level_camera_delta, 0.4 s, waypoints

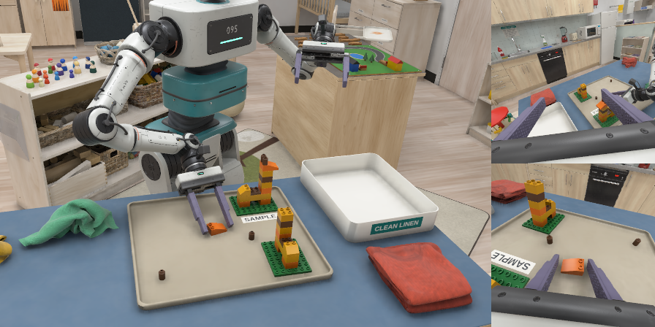R -45 760 1030, 39 56 -73, -89 1 -46, 64. L 240 434 1323, -14 34 -93, -99 1 15, 128. Base. Camera 783, 2 48 88, 100 -4 0

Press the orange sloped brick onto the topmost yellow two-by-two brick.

R500500500500500500460 L500499500 B500500500
